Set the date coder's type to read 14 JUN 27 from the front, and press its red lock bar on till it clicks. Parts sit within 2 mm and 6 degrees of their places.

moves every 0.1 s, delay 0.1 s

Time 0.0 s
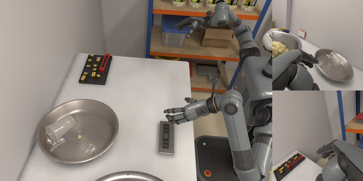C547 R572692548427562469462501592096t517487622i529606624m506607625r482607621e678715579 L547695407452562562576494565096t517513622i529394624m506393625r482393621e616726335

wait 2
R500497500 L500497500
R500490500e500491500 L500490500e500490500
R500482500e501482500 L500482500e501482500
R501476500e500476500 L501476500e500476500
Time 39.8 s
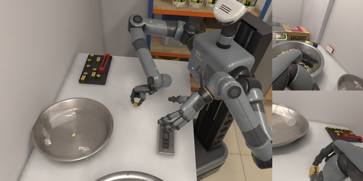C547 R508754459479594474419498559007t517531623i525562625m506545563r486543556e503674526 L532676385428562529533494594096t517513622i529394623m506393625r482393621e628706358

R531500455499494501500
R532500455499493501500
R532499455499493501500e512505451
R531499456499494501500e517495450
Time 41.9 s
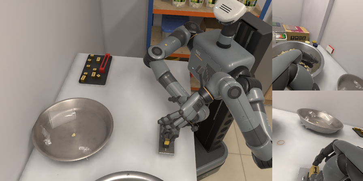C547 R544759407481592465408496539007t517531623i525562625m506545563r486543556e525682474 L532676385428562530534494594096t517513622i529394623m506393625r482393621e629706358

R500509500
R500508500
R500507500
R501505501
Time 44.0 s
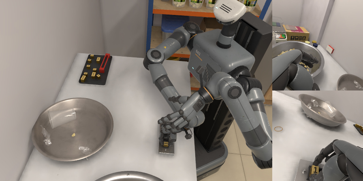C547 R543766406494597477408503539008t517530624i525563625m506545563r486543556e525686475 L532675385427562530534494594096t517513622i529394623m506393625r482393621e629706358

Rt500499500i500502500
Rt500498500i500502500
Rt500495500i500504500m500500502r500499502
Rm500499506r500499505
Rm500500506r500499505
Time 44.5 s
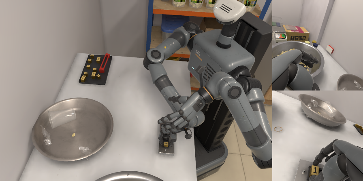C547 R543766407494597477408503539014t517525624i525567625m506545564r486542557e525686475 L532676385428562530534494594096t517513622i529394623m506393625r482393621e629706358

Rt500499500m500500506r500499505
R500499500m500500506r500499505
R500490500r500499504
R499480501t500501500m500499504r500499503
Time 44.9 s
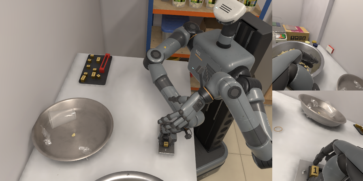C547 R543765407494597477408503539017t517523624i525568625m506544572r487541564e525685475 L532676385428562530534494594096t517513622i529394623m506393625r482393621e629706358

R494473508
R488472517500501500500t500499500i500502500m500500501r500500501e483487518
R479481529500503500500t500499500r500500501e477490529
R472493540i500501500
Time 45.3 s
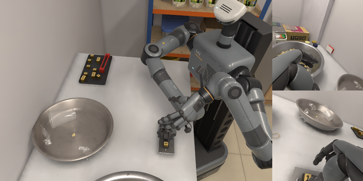C547 R540754411494597477408503540016t517524624i526569625m506544575r487540566e518680482 L532675385427562530534494594096t517513622i529394623m506393625r482393621e629706358

R468500545501503500500
R468501545501504500500
R468501545501504500500
R468501545501503500500
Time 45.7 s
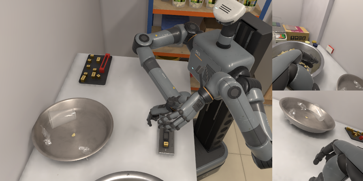C547 R526754430492597478410503544017t517523624i526570625m506544575r487540567e508676501 L532675385428562530534494594096t517513622i529394623m506393625r482393621e628706358

R468501545501503500500
R468501545500503500500
R468500545500503500500
R468500545501503500500
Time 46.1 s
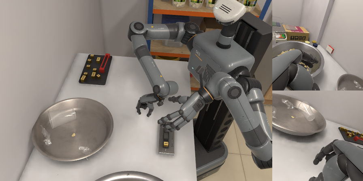C547 R512754450492597478412503548017t517523624i526570625m506544575r487540567e504671523 L532676385427562530534494594096t517513622i529394623m506393625r482393621e629706358

R469501544501503500500
R468501544501504500500
R468500545501504500500
R468500545500503500500
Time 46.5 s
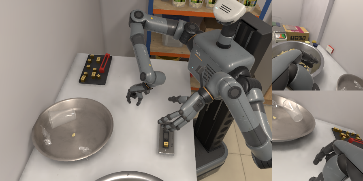C547 R500754467491597479414503552017t517523624i526570625m506544575r487540567e505668540 L532676385427562530534494594096t517513622i529394623m506393625r482393621e629706358

R468501545500503500500
R468500545500503500500
R468500545501503500500
R469500545501503500500
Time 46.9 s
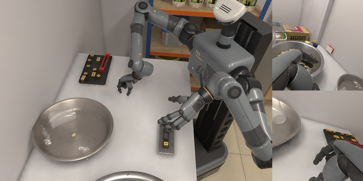C547 R484755489490597479417504556017t517523624i526570625m506544575r487540567e516666564 L532675385428562530534494594096t517513622i529394623m506393625r482393621e628706358

R469501545500503500500
R468501545500503501500
R468500545500504501500
R468500545500504500500
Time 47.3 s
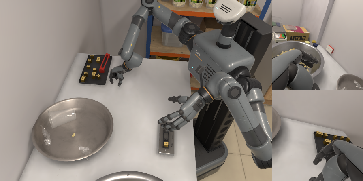C547 R470755508489597480420503559017t517523624i526570625m506544575r487540567e525665576 L532675385428562530534494594096t517513622i529394623m506393625r482393621e628706358

R469500545500503500500e515497513
R469500545500503500500
R468500545500503500500
R469501545501503500500
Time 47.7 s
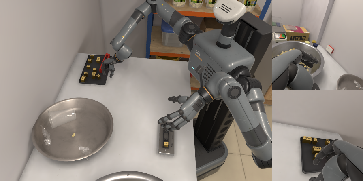C547 R456755527489597480423504563017t517523624i526569625m506544575r487540567e531665581 L532675385428562530534494594096t517513622i529394623m506393625r482393621e629706358

R468500545501503501500
R468501544500503501500
R469500545500503500500
R469500545500503500500
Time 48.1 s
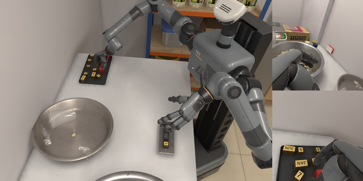C547 R442756547488597481426504567017t517523624i526569625m506544575r487540567e532666582 L532675385428562530534494594096t517513622i529394623m506393625r482393621e629706358

R469500544500503501500
R470501542500503501500
R474504537500503501500e489506492
R480507529501502501500
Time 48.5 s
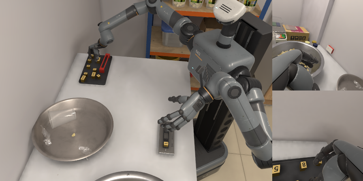C547 R428756565487597481429504570017t517523624i526570625m506544575r487540567e528669580 L532675385428562530534494594096t517513622i529394623m506393625r482393621e629706358

R488511516
R496515506500501500500
R499510501
hold
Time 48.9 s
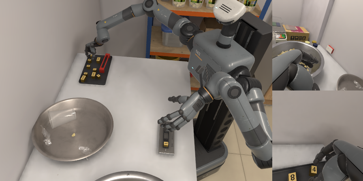C547 R424761571487597482430504571017t517523624i526569625m506544575r487540567e525672578 L532676385428562530534494594096t517513622i529394623m506393625r482393621e629706358

hold
R501499500
R500500501
R497504505500498500500
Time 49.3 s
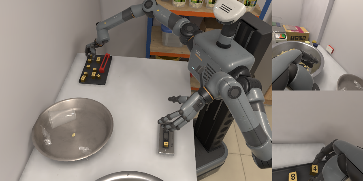C547 R424761571486597482430503571017t517523624i526569625m506544575r487540567e525672578 L532675385428562530534494594096t517513622i529394623m506393625r482393621e629706358

R493508509500495500500
R493511511500494501500
R494512509500495501500
R496513506
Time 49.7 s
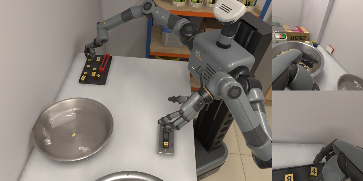C547 R421765575487597481425503566017t517523624i526569625m506544575r487540567e523676577 L532675385428562530534494594096t517513622i529394623m506393625r482393621e629706358

R499513502
R500510500
R500506501
R500503500
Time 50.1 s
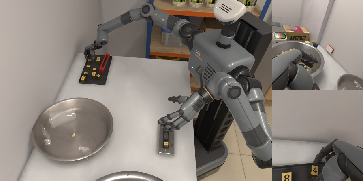C547 R420770576487597481424503565017t517523624i526569625m506544575r487540567e522679576 L532676385428562530534494594096t517513622i529394623m506393625r482393621e629706358

hold
hold
Rt500504500i500497500
Rt500506500i499495500
Rt500506500
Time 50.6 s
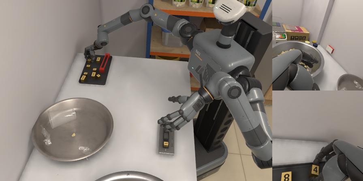C547 R420770576487597481424503565015t517525624i525568625m506544575r487540567e522679576 L532676385428562530534494594096t517513622i529394623m506393625r482393621e629706358

Rt500505500i499495500
Rt500505500i499495500
Rt500503500i500499500
Rt501508498i500492498m500500499r500500499
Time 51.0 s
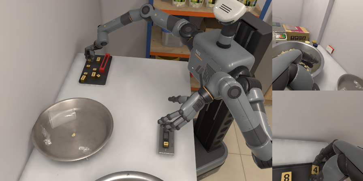C547 R420770576487597481424503565008t517530624i525564626m506544575r487540567e522679576 L532675385428562530534494594096t517513622i529394623m506393625r482393621e629706358

Rt502515495i499485494m500500497r500500497
Rt502521492i498479491
Rm500500497r500500497
Rt504521493i498479492m500500497r500500497
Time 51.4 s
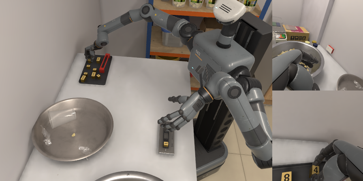C547 R420770576487597481424503565005t514532623i525562624m506544572r487540564e522679576 L532676385428562530534494594096t517513622i529394623m506393625r482393621e629706358

Rm500500497r500500497
Rt506521493m500500497r500500497
R500498500
R500490500t507521493m500500497r500500497
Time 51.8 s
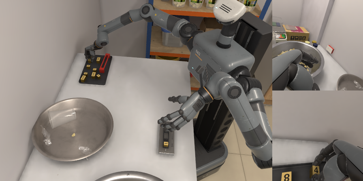C547 R420770576487597481424503565005t514532623i525562625m506544568r487540560e522679576 L532676385428562530534494594096t517513622i529394623m506393625r482393621e629706358

R500480500
R502470497499499500500
R506466492m500500497r500501499
R516472480500499501500
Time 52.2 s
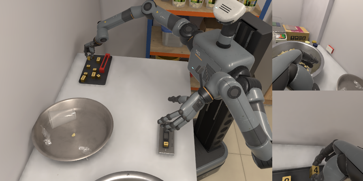C547 R422759575487597480424503565005t515531623i525562625m506544566r487541558e526673579 L532675385428562530534494594096t517513622i529394623m506393625r482393621e629706358

R525483466500498501500
R530493459499498501500m500501499r500501499
R532498457499498500500
R532500457499497500500
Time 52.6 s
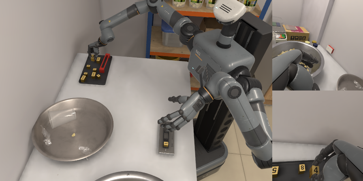C547 R434755559486597479422502563006t515531623i525562625m506545563r487542557e533667583 L532676385428562530534494594096t517513622i529394623m506393625r482393621e629706358

R532500457499497501500
R532500456499498501500
R532500457499498500500
R532500456499497500500
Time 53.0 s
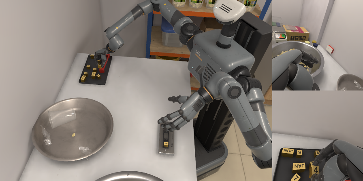C547 R448754540485596478420501560006t515531623i525562625m506545563r487542557e536665585 L532675385428562530534494594096t517513622i529394623m506393625r482393621e629706358

R532500457499497501500
R531500457499497501500t507521493r500501500e493497494
R531500457
R531499457500498500500
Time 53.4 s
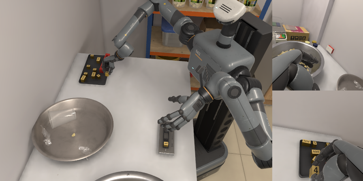C547 R461754522484596476418500557006t516531623i525562625m506545563r486543557e533664583 L532675386428562529534494594096t517513622i529394623m506393625r482393621e629705358

R532500458499497501500
R532500458499497501500
R532500457499498501500e478501480
R532500457499498501500e475501474
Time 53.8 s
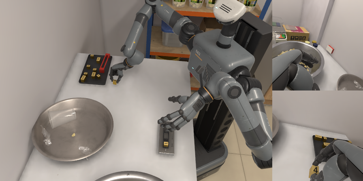C547 R475754503483595475416499554006t516531623i525562625m506545563r486543557e525665576 L532675386428562529534495594096t517513622i529394623m506393625r482393621e629706358

R532500457499497500500
R532500457500497500500
R532499458499498501500
R532499458499498501500
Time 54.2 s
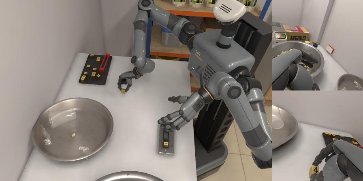C547 R489754485483595473414499551006t516531623i525562625m506545563r486543557e514668562 L532675385428562529533494594096t517513622i529394623m506393625r482393621e629706358

R532500457499497501500
R532500457499497501500e480510449
R531500458499498501500e483508449
R531499458499497501500
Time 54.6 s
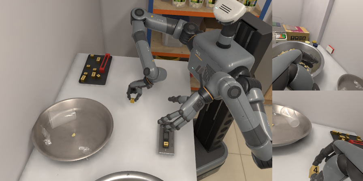C547 R503754467482594471412498548006t516531623i525562625m506545563r486543557e505672541 L532676385428562529533494594096t517513622i529394623m506393625r482393621e629705358

R532500457
R533500457499497500500
R532499457499497501500
R532499458499497501500
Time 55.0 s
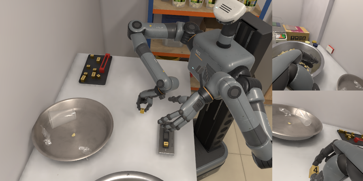C547 R517754448482594470410497544006t516531623i525562625m506545563r486543557e504678518 L532676385428562529533494594096t517513622i529394623m506393625r482393621e629705358

R532499458498497501500e511504448
R532499458e517497445
R532499459499498501500e522493446
R531499459499497501500e524492452
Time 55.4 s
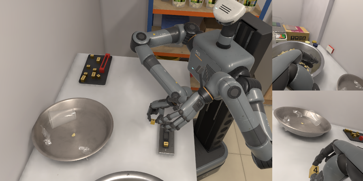C547 R531754430481593468409496541006t516531623i525562625m506545563r486543557e511678494 L532675385428562529533494594096t517513622i529394623m506393625r482393621e628705358

R529500461499497501500
R526500466499497500500
R522502473499498500500
R514507483
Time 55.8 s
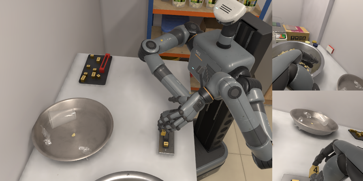C547 R543755415482593467408495538006t516531623i525562625m506545563r486543557e520679479 L532676385428562529533494594096t517513622i529394623m506393625r482393621e629706358

R506510491499499500500
R502507497
hold
hold
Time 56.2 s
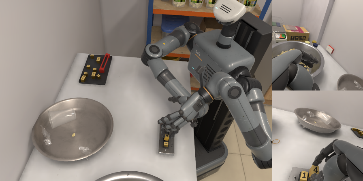C547 R544757412482592466407496538006t516531623i525562625m506545563r486543557e522681477 L532676385428562530534494594096t517513622i529394623m506393625r482393621e629706358

hold
R500505501499501501500
R500510501498502501500
R500511500499502501500
